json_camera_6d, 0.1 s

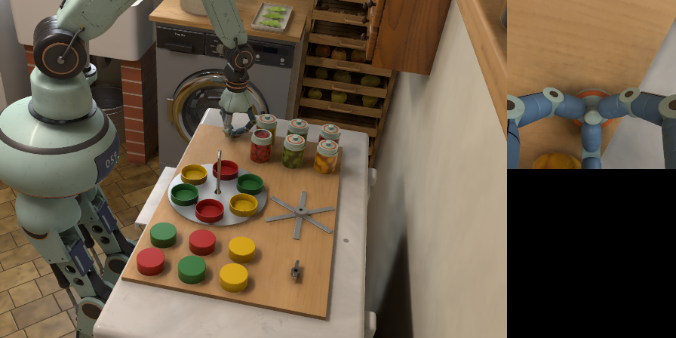R -58 -105 1619, -8 81 59, 39 -52 76, 14, tips 0 -15 133, 13 7 133, -13 7 133. Base. Camera 885, 8 -81 -59
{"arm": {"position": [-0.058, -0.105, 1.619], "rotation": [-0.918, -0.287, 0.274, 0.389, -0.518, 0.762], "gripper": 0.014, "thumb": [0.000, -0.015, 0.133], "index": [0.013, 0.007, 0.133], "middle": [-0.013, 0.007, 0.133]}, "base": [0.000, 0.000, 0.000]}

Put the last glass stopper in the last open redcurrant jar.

{"arm": {"position": [-0.058, -0.104, 1.619], "rotation": [-0.918, -0.289, 0.273, 0.390, -0.518, 0.762], "gripper": 0.000, "thumb": [0.000, -0.011, 0.132], "index": [0.011, 0.007, 0.133], "middle": [-0.012, 0.007, 0.132]}, "base": [0.000, 0.000, 0.000]}
